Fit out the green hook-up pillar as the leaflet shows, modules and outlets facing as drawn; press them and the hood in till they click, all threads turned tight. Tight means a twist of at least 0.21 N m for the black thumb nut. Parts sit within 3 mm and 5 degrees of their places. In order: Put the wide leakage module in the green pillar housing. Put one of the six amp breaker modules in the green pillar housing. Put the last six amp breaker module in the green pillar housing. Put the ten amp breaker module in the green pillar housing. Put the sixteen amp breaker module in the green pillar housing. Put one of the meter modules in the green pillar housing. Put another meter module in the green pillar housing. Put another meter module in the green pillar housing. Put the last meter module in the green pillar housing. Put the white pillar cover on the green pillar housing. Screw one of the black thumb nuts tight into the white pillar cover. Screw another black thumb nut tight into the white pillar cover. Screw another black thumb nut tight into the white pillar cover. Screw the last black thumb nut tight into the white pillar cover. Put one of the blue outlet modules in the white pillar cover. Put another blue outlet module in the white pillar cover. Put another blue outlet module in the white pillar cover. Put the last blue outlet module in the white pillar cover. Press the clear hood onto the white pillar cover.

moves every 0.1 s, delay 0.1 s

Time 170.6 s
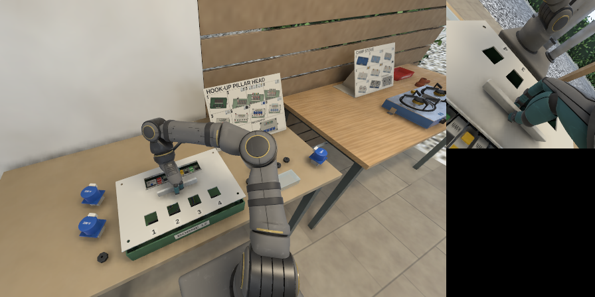C545 R462641345495599509544510411003t512527606i518543605m503543604e523586335

hold
hold
R500499500
R501501500499501501500
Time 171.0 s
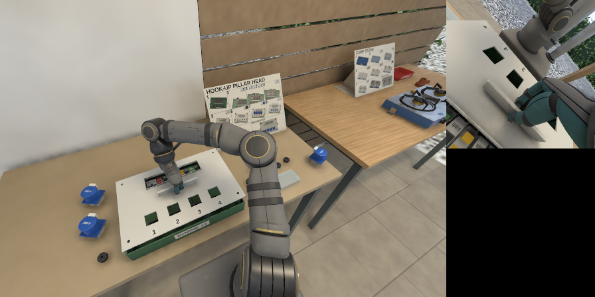C545 R462641345495599509545510411003t512527606i518543605m503543604e523586335

R501503500
R501505500499501501500
R501505500
R501505500
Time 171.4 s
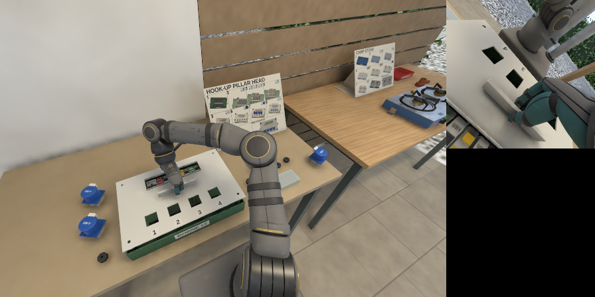C545 R462642345494599508544510411003t512527606i518543605m503543604e524587336

R501505500
R501505499
R500506499
R500506500
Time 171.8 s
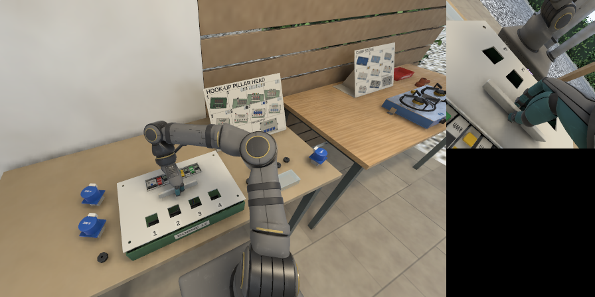C545 R463644345494600508544510411003t512527606i518543605m503543604e524587336

R500505500
R501505500
R501505500
R501505500
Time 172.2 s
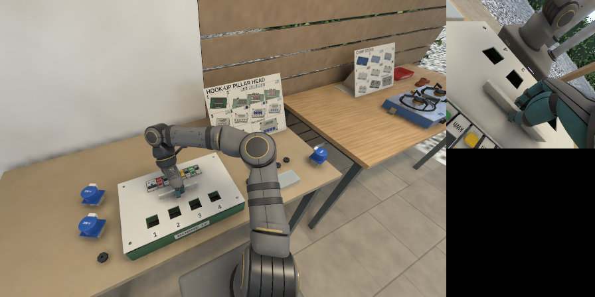C545 R462646345494600508544510411003t512527606i518543605m503543604e524588336

R500505500
R500505500
R500504500
R501502500
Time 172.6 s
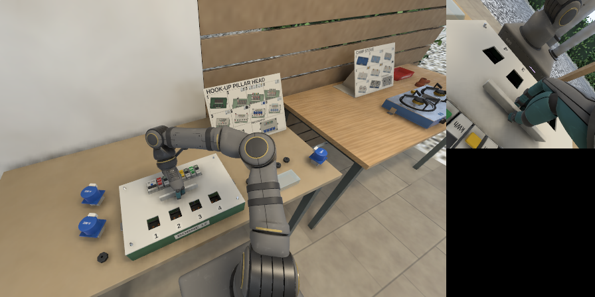C545 R462649345494600508544510411003t512527606i518543605m503543604e524589337

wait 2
R500498501
R500497502501500500500
R499497503
hold
